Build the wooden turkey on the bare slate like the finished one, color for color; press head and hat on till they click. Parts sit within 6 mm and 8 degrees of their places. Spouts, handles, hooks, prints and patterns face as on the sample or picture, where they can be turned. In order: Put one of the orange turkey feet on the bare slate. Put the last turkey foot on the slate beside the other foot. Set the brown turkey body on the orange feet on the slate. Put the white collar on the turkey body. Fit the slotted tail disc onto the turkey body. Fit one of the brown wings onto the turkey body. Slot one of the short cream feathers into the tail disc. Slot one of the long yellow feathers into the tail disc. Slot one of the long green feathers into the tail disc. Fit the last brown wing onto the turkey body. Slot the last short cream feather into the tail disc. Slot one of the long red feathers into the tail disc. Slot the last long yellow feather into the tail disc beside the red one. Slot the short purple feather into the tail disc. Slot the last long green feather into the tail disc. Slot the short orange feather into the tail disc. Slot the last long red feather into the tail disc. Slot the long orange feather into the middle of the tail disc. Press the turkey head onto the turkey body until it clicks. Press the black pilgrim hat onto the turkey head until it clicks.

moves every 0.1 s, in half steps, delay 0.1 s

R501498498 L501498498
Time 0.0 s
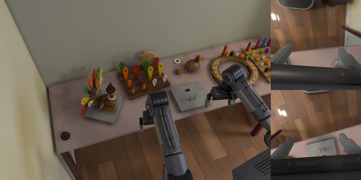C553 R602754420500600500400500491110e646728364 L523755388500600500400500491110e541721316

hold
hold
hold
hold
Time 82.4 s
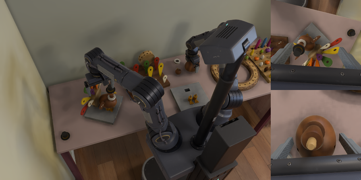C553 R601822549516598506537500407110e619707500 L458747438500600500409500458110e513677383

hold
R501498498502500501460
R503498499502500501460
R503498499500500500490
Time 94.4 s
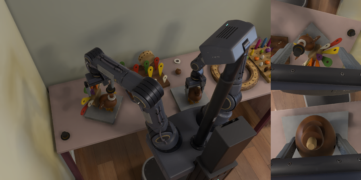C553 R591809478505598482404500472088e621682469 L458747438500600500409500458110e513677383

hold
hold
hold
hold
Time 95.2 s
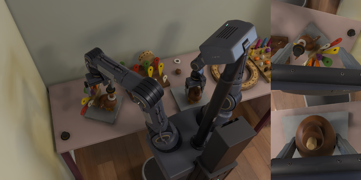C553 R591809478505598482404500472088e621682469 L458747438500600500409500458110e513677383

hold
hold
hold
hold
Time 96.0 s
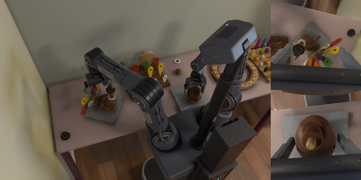C553 R591808478505598483404500472102e621682468 L458747438500600500409500458110e513677383

R499460504
R499440508
R498428518500502500500
R495424526502504501465
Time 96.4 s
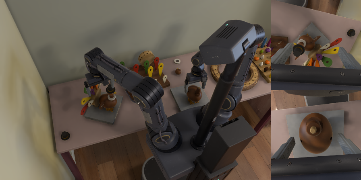C553 R591796480504599483404500473102e630680460 L458747438500600500409500458110e513677383

R490436545506508500500
R486462569511514498500
R482492589513520498500
R480514599517524500500
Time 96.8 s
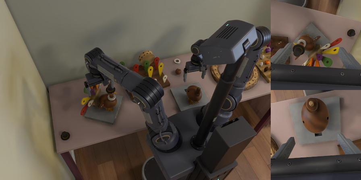C553 R588788495504599490402502483088e630680460 L458747438500600500409500458110e513677383

R481526603520526498500
R482532600520526498500
R482534600520526498500
R482534600520526498500
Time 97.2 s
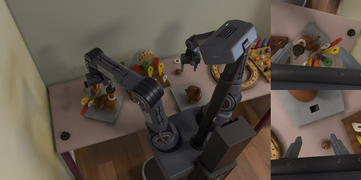C553 R583794518505600503400505503067e618683471 L458747438500600500409500458110e513677383

R481536602522526499500
R482536600521526501500
R483536602519526500500
R483534602520524498500
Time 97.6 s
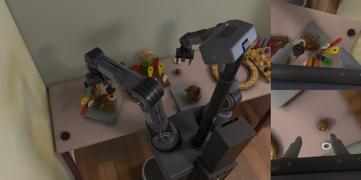C553 R579802540508599515403504523067e605691482 L458747438500600500409500458110e513677383

R485536597520524498500
R485536590519522500500
R491536575515518501500
R493534555511512500500
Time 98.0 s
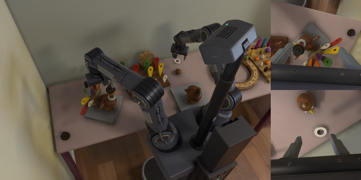C553 R576810560512596526408501539067e594702491 L458747438500600500409500458110e513677383

R500530532506508500500
R502524513
R503514503502500501500
R502506501
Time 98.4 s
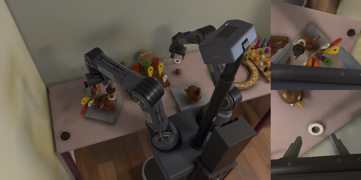C553 R576816565513595528409500542067e591707494 L458747438500600500409500458110e513677383

hold
hold
hold
hold
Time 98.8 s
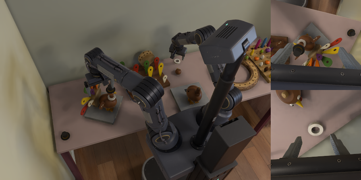C553 R576816565513595528409500542067e590708494 L458747438500600500409500458110e513677383

hold
hold
hold
hold
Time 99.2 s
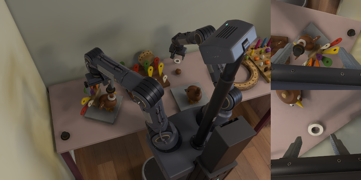C553 R576816565513595528409500542067e590708494 L458747438500600500409500458110e513677383

hold
hold
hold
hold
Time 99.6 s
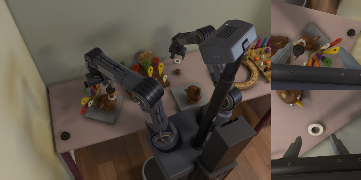C553 R576816565513595528409500542067e590708494 L458747438500600500409500458110e513677383

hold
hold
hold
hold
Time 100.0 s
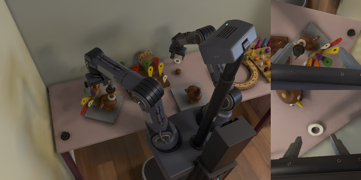C553 R576816565513595528409500542067e590708494 L458747438500600500409500458110e513677383

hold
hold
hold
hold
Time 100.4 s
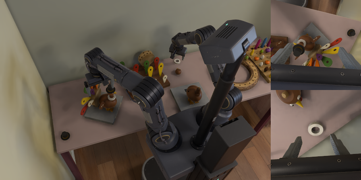C553 R576816565513595528409500542067e590708494 L458747438500600500409500458110e513677383

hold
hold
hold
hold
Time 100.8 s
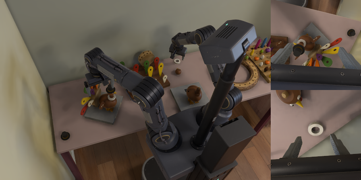C553 R576816565513595528409500542067e590708494 L458747438500600500409500458110e513677383

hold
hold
R502504501
R503512503
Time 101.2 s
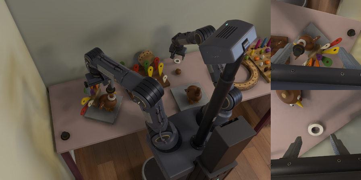C553 R576817565513595528409500542067e590708494 L458747438500600500409500458110e513677383

R506524506
R505532510
R505538510
R507536509
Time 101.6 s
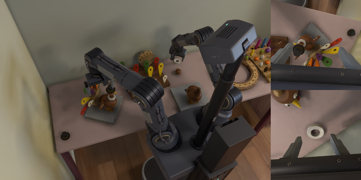C553 R577823567513595528409500542067e589713498 L458747438500600500409500458110e513677383

R506526506
R504516506
hold
R503500499
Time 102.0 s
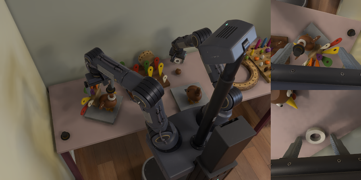C553 R578828568513595528409500542067e589716500 L458747438500600500409500458110e513677383

R501498498500500500460
R501498498500500500460
R501498498500500500460
hold
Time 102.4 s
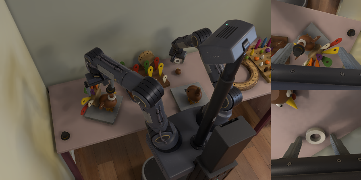C553 R578828568513595528409500542062e589716500 L458747438500600500409500458110e513677383

R502498501500500500460
R502498501500500500460
R503500499500500500490
R501500498502500501490
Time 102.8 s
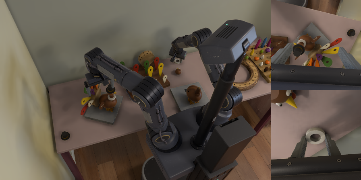C553 R578828568513595528409500542043e589716500 L458747438500600500409500458110e513677383

R501498498502500501490
R501488498
R501476496
R504462489500504500500
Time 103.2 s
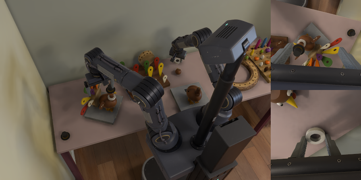C553 R578825568513595529409500542043e589714499 L458747438500600500409500458110e513677383

R507454475498508499500
R511448451500514500500
R515446427500522500500
R518446411500528500500
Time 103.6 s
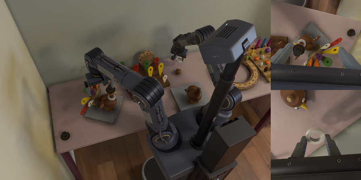C553 R580815558516595527414500552043e589703490 L458747438500600500409500458110e513677383

R520448405498530499500
R519452403498530499500
R520452401500532500500
R520452401500530500500
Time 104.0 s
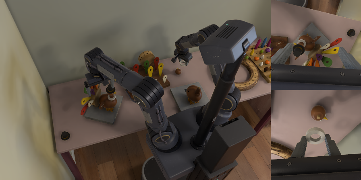C553 R584804537521595523428499570043e590691473 L458747438500600500409500458110e513677383

R521450399498530499500
R521450399498532499500
R520452401498532499500
R520452401498532499500
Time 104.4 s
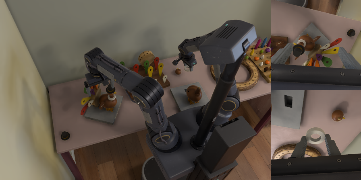C553 R587793515525595517447499584043e596681455 L458747438500600500409500458110e513677383

R522452402499530497500
R521450399501530498500e571474436
R520450401500532500500e585480445
R521452404498532499500e592490456
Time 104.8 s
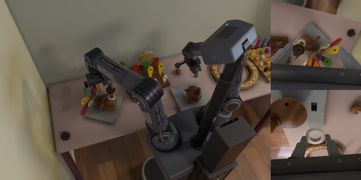C553 R591782494529595511467499594043e612676441 L458747438500600500409500458110e513677383

R520454401498530499500e602498470
R517464410499528497500e594504491
R515478427499524497500e574508507
R511498451500516500500e537504504
